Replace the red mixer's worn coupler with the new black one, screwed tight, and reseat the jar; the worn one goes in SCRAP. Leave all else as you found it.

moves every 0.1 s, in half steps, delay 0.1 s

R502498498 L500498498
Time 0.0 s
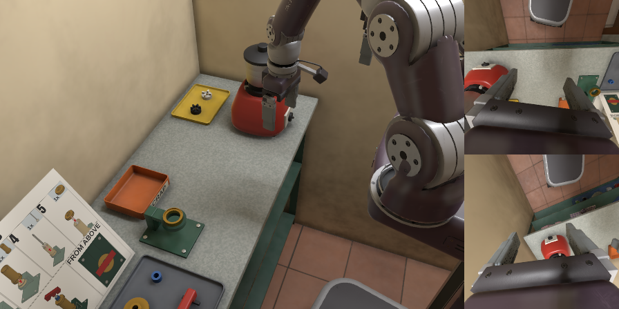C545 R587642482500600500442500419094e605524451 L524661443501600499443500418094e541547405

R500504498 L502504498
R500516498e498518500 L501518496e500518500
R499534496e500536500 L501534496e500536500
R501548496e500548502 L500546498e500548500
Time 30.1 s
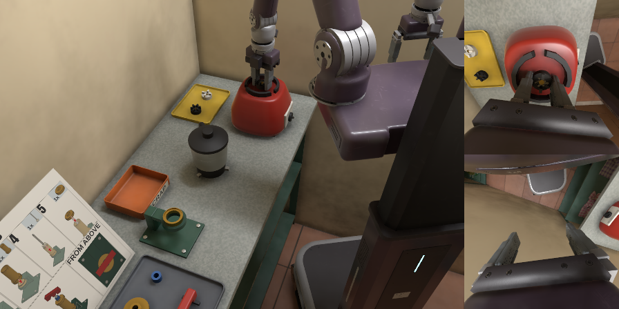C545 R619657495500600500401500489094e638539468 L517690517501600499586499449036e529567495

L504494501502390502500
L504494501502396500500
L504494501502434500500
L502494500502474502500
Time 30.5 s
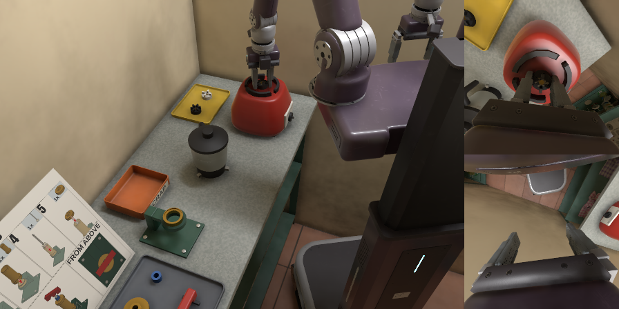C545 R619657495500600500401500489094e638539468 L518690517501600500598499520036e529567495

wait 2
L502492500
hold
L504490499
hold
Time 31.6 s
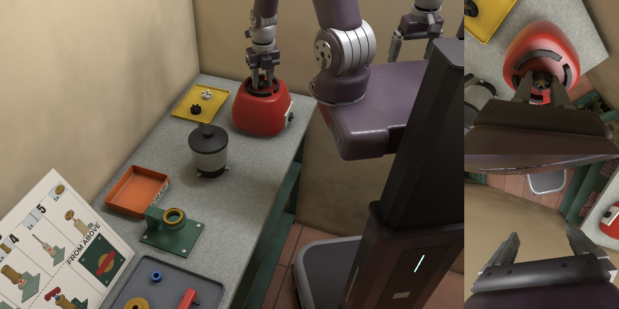C545 R619657495500600500401500489094e638539468 L518690517500600500597500525036e529567495

hold
L502498498
hold
hold
hold
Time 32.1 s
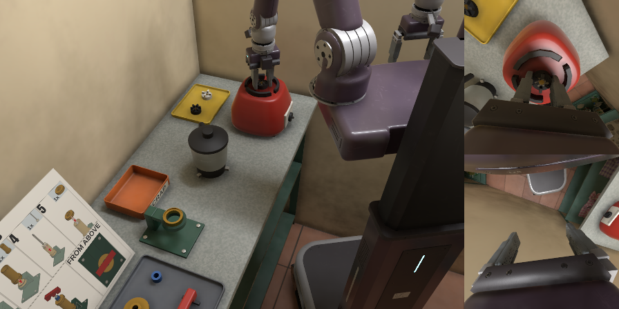C545 R619657495500600500401500489094e638539468 L518690517500600500597500525036e529567495

L502494500500504500511
L504492499500510500500
L504492499500526502500
L502496498500548502500
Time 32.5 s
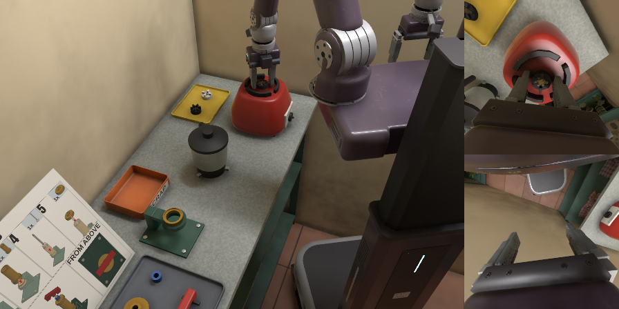C545 R619657495500600500401500489094e638539468 L518689517500600500598500520047e529566495

L502498498500576500500
L502498498500596500500
L500498498500606500500
L500498498500608502500
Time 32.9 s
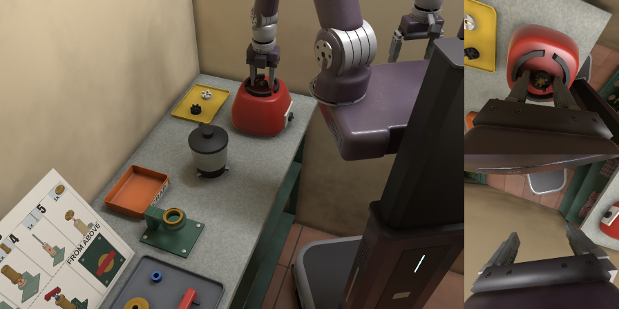C545 R619657495500600500401500489094e638539468 L518689517500600500593500463047e529566494

L502500498500608502500
L502498500500608500500
L502498500498606500500
L502498498500608502500
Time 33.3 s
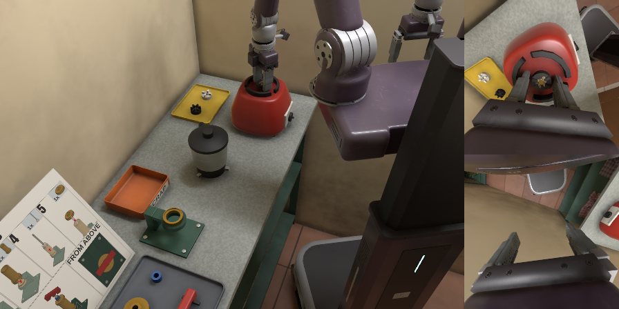C545 R619657495500600500401500489094e638539468 L518689517500600500540500408047e529566494

L502500498500608502500
L502498498500610500500
L502498498498608500500
L500498500500608502500
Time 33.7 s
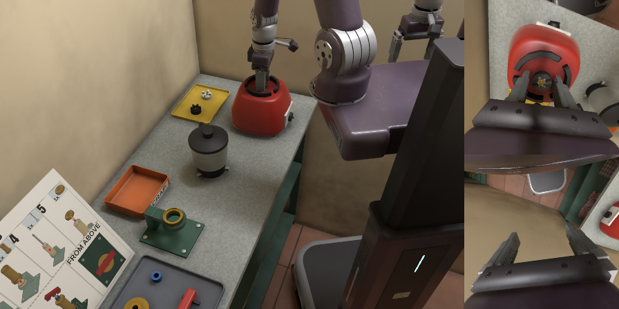C545 R619657495500600500401500489094e638539468 L518689517500600500463500407047e529566494

L500500500500610502500
L502498498500610502500
L502498498498608502500
L502498498498610502500
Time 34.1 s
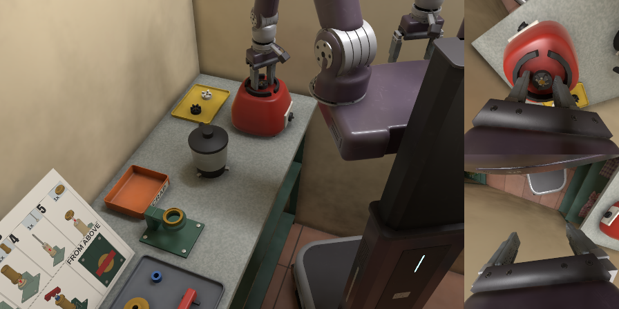C545 R619657495500600500401500489094e638539468 L518689517500600501413500452047e529566494

L502500498498608500500
L502500498500608500500
L502498498500610500500
L502498498500608502500
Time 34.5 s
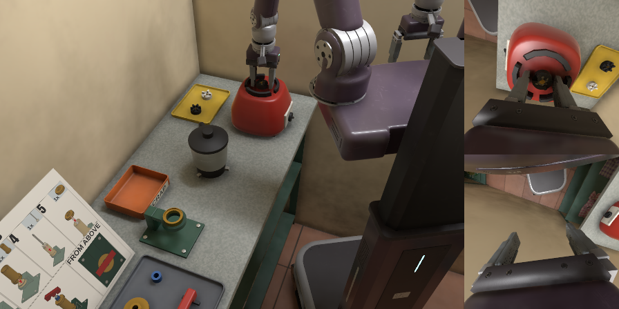C545 R619657495500600500401500489094e638539468 L518689517500600500407500537047e529567495

L502498498500610502500
L502500498500608502500
L500498498500610502500
L500498498500610502500
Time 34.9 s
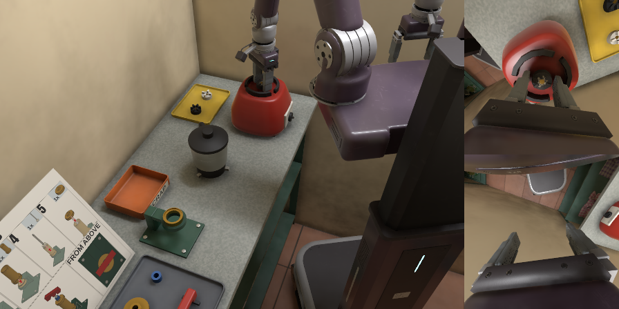C545 R619657495500600500401500489094e638539468 L518689517500600500452500588047e529567494

L502498498500608502500
L502500498500608500500
L502500500498608500500
L502498500500604502500
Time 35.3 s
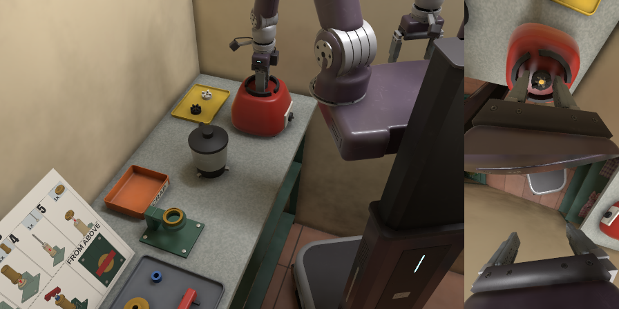C545 R619657495500600500401500489094e638539468 L518690517501600500537500593047e529567494

L502498498500580502500
L502498498500548500460
L502498498500518500460
L502498500502494500463
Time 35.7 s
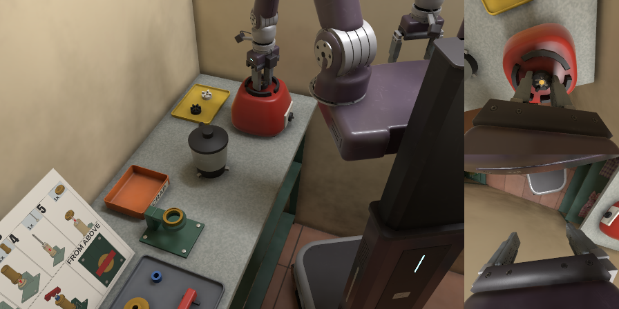C545 R619657495500600500401500489094e638539468 L518690517500600500577500564037e529567494

L502498500500472500500
L502498500500450500500
L502498500502424500500
L502498500502402500500
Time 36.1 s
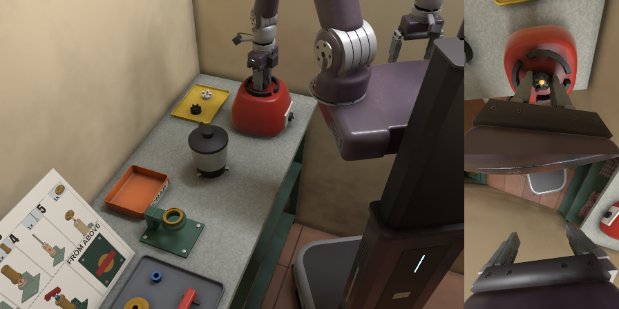C545 R619657495500600500401500489094e638539468 L518690517500600500559500581037e529567494

L502498500502390500500
L502496500502388500500
L502496500502390498500
L502496500502388498500
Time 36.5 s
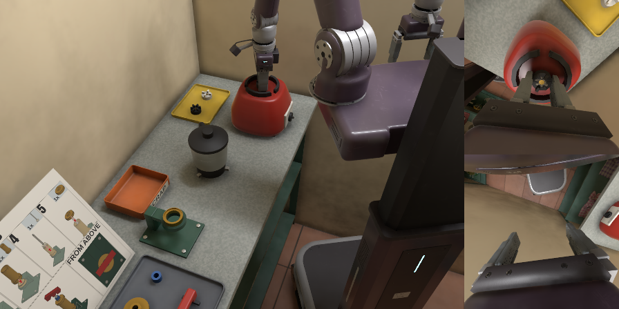C545 R619657495500600500401500489094e638539468 L518690517500600499485501599037e529567494

L502496500502388500500
L502496500502388500500
L502496498502390500500
L502496498502390500500
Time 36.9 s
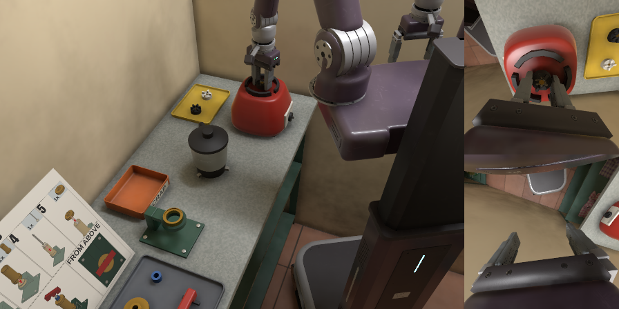C545 R619657495500600500401500489094e638539468 L518690517500600499424501565037e529567494

L502496498502390500500
L504496498502390500500
L504496498502390500500
L504496498502388500500
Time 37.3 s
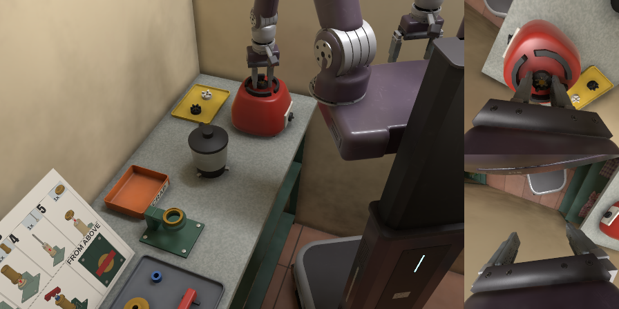C545 R619657495500600500401500489094e638539468 L517690517500600500402500482037e529567494

L504496498502388500500
L504496498502390498500
L504496498502388498500
L504496498502390500500
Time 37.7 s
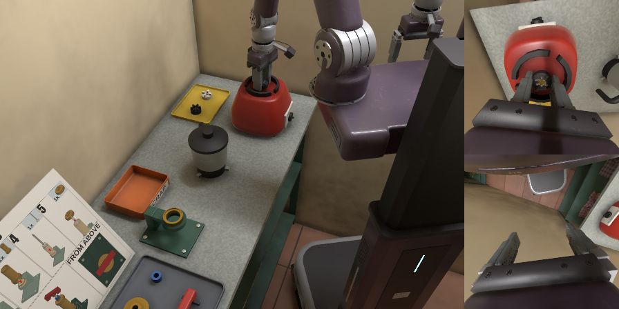C545 R619657495500600500401500489094e638539468 L517690517500600500445500416037e529567494

L506494499502390498500
L506494499502388498500
L506494499502388500500
L506494499504388499500
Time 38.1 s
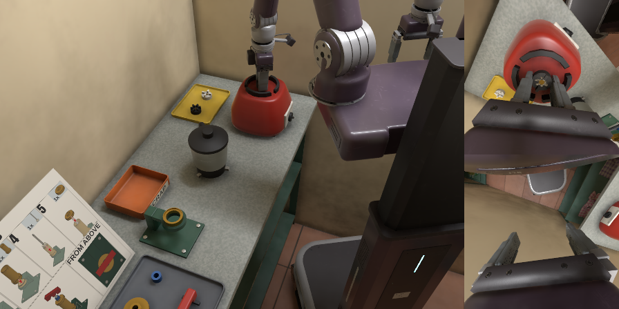C545 R619657495500600500401500489094e638539468 L517689517500600499522499402037e529567494

L504494499504388499500
L504494499502388500500
L504494501502390500500
L504494501502388500500
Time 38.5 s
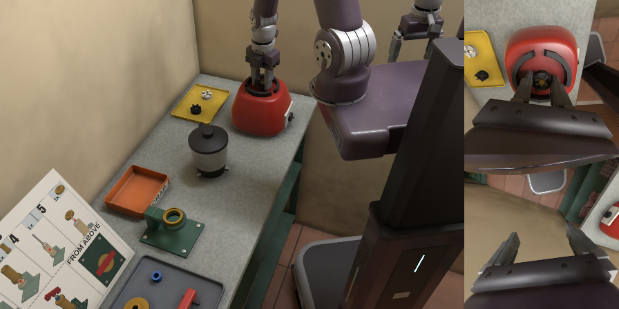C545 R619657495500600500401500489094e638539468 L517689517500600499586499448037e529567494

L504494501502388500500
L504494501502398500500
L504494501502434500500
hold
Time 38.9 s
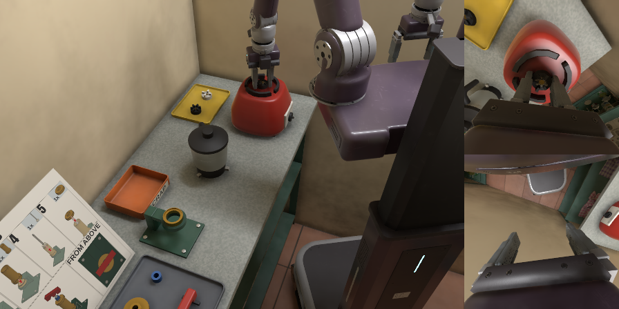C545 R619657495500600500401500489094e638539468 L518689517500600499598500521037e529567494

hold
hold
L504498498500500500500
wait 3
L502498498500500500500
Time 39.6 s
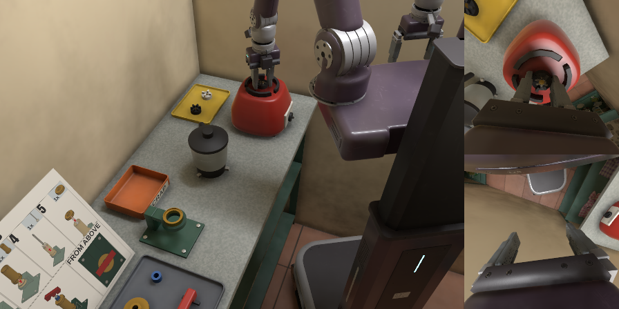C545 R619657495500600500401500489094e638539468 L518689517500600499597500526037e529567494

hold
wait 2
L502496500502504500510
L502494502502512502500
L502494500502528502500
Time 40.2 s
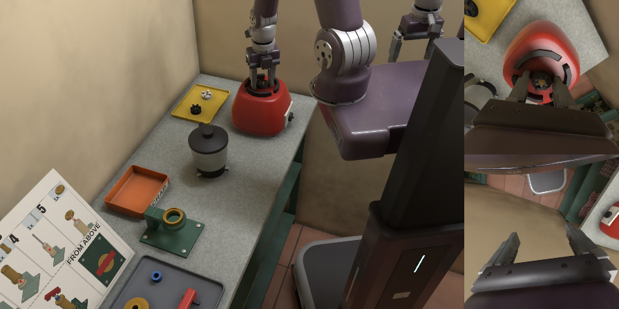C545 R619657495500600500401500489094e638539468 L518689517500600500597500524047e529567494

L502496500500548500500
L502498498500574500500
L502500498500596500500
L502498498500606502500
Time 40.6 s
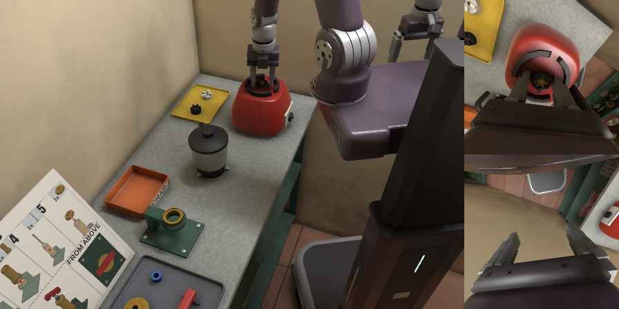C545 R619657495500600500401500489094e638539468 L518689517500600500600500491047e530567494

L502498498500610502500
L502498498500608500500
L502498498498608500500
L500498500500608502500
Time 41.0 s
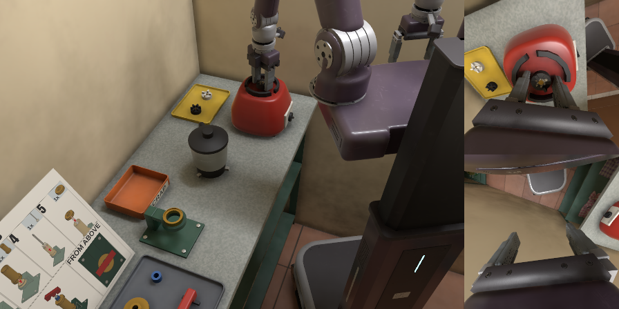C545 R619657495500600500401500489094e638539468 L518689517500600500564500423047e530567494

L500498500500608502500
L502498498500608500500
L502498498498608500500
L502500498500610502500
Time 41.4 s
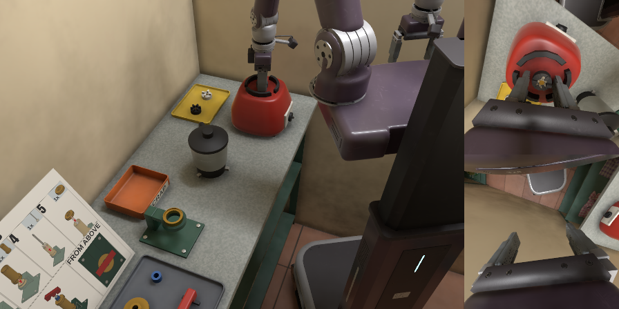C545 R619657495500600500401500489094e638539468 L518689517500600500483500402047e530567494

L502500500500610502500
L502498498500608502500
L502498498498608500500
L502498498498608500500
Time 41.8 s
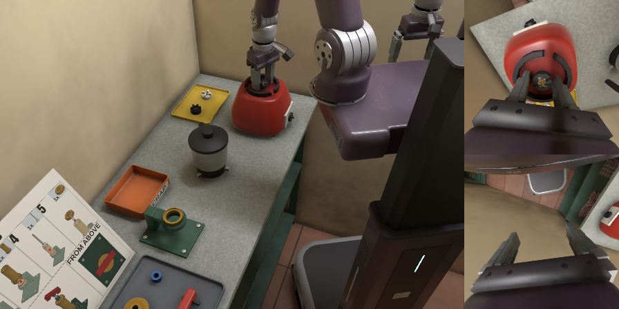C545 R619657495500600500401500489094e638539468 L518689517500600501424500435047e530567494

L500498500500608502500
L500498498500608502500
L502498498500608502500
L502498498500608502500
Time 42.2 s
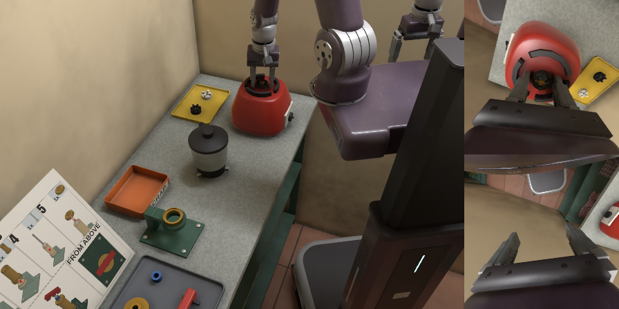C545 R619657495500600500401500489094e638539468 L518689517500600500402500518047e530567494

L502498498500610502500
L502498498498610500500
L502498498498608500500
L502500498500608502500
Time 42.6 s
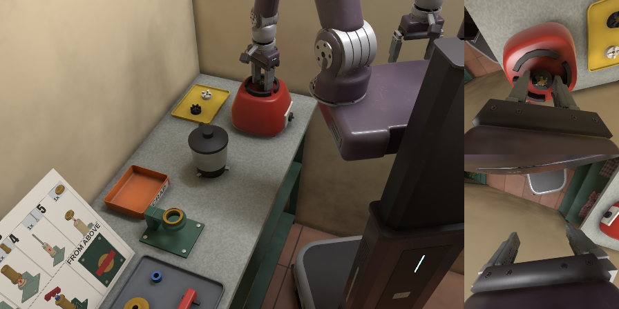C545 R619657495500600500401500489094e638539468 L518689517500600500436500577047e530567494

L502500498500608502500
L502498498500608502500
L500498498500608500500
L500498498500608500500
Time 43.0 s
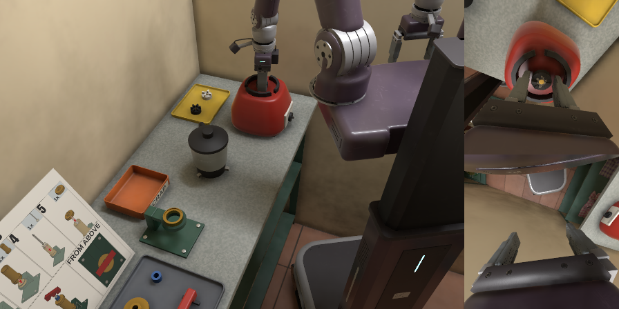C545 R619657495500600500401500489094e638539468 L518689517500600500519500598047e530567494

L502498500500602502500
L502498500500580502500
L502498498500548500460
L502498498500518500460
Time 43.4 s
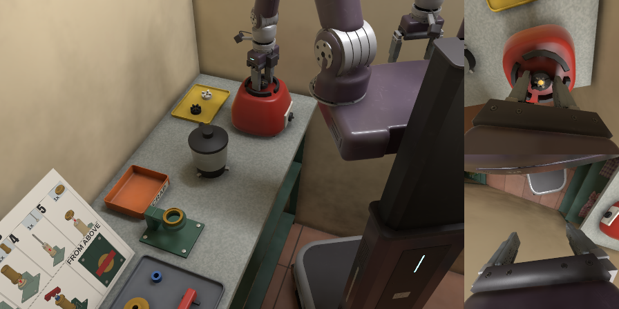C545 R619657495500600500401500489094e638539468 L518689517500600500574500567044e530567494

L502498500500496500463
L502498500500472500500
L502498500502450500500
L502498500502422500500
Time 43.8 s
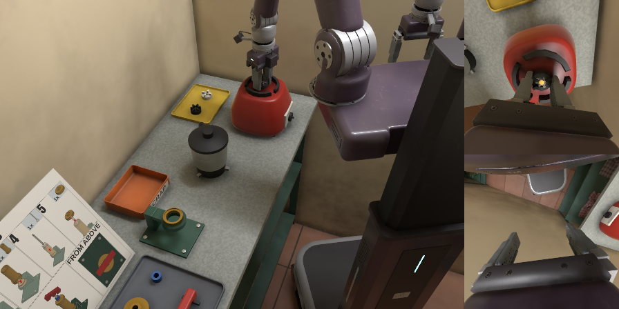C545 R619657495500600500401500489094e638539468 L518689517500600500572500569036e530567494

L502498500500400500500
L502498500502392500500
L502498500502388498500
L502498500502388498500
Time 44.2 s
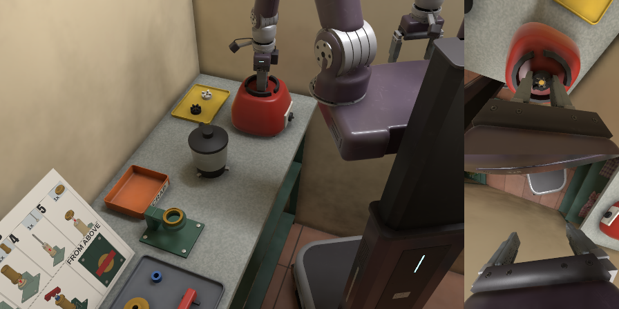C545 R619657495500600500401500489094e638539468 L518689517500600500505500600036e530567494

L502498500502388500500
L502496500502390500500
L502496500502390500500
L504496499502390500500
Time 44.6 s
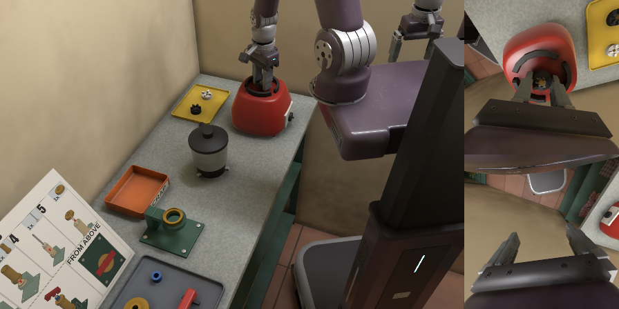C545 R619657495500600500401500489094e638539468 L518689517500600499439500579036e530567494

L504496499502390500500
L504496499502390500500
L504496499502390500500
L504496499502390500500
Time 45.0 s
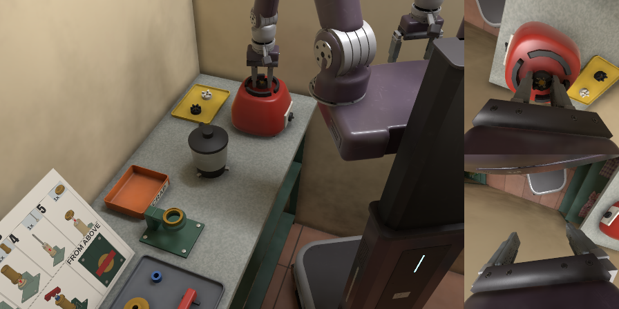C545 R619657495500600500401500489094e638539468 L517689517500600499401500511036e530567494

L504496499502390500500
L504496499502390500500
L504496499502390500500
L504496499502388500500
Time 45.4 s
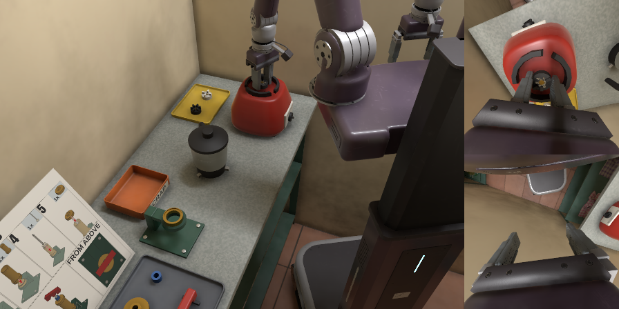C545 R619657495500600500401500489094e638539468 L517689517500600499429499429036e530567494

L504496499502388500500
L504496499504388499500
L504496499504388499500
L504496499504388499500
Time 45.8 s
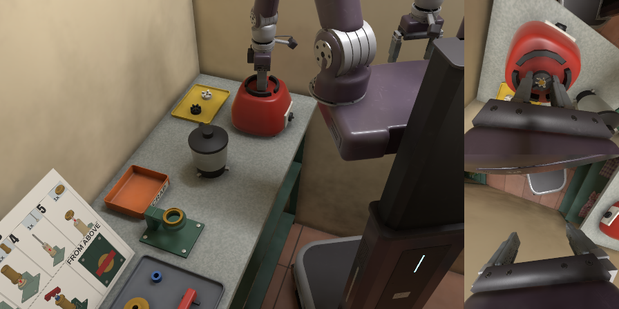C545 R619657495500600500401500489094e638539468 L517689517500600499502499400036e530567494

L504494499504388499500
L504494499504388499500
L504494499504390499500
L504494499504390499500
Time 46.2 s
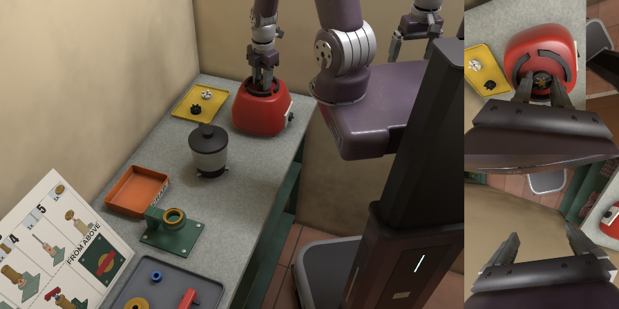C545 R619657495500600500401500489094e638539468 L517689517500600499574499432036e530567493

L504494499502390500500
L504494499502388502500
L504494499502396502500
L504494499502434500500
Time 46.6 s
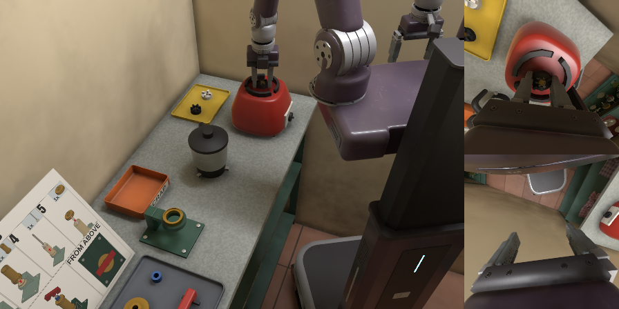C545 R619657495500600500401500489094e638539468 L517689517501600500600499505036e530567493

L504494499502474500500
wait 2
L504492499
L504490499
hold
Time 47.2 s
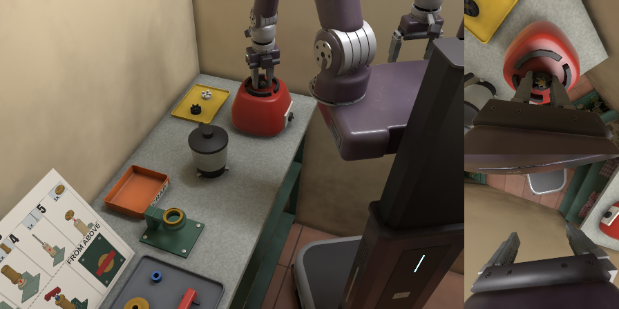C545 R619657495500600500401500489094e638539468 L517689517500600500597500526036e530567493

hold
L504498498500500500500
hold
hold
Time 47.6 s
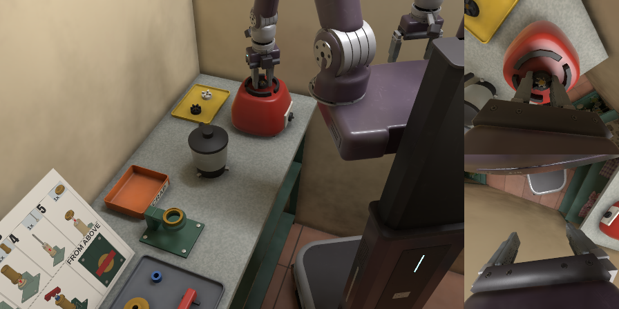C545 R619657495500600500401500489094e638539468 L517689517500600500597500526036e530567493

hold
L502498500500500500500
hold
hold
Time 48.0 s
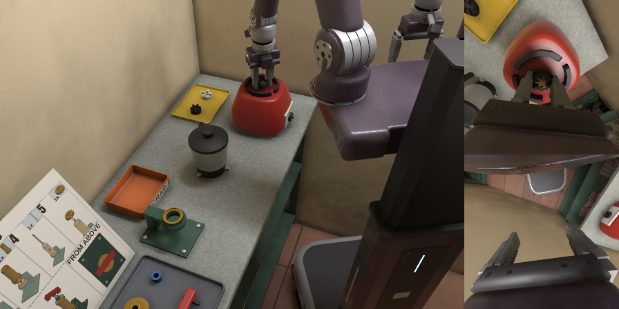C545 R619657495500600500401500489094e638539468 L517689517500600500596500526036e530567493

hold
L502494500500506500511
L504492499500512500500
L504490499500528500500
L502494498500548500500
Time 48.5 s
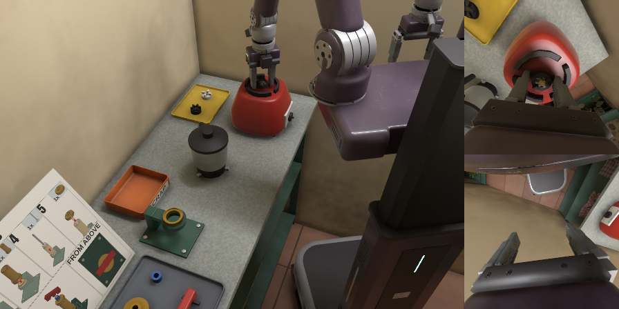C545 R619657495500600500401500489094e638539468 L517689517500600500597500524048e530567493

L502498498500576502500
L502500498500596502500
L502500498500606500500
L500498498500608500500
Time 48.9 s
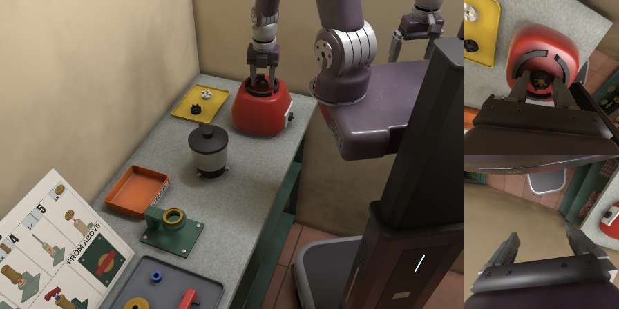C545 R619657495500600500401500489094e638539468 L518688517500600500596500473047e530566493

L500498498500608500500
L502498498500608502500
L502500498500608502500
L502498500500610500500
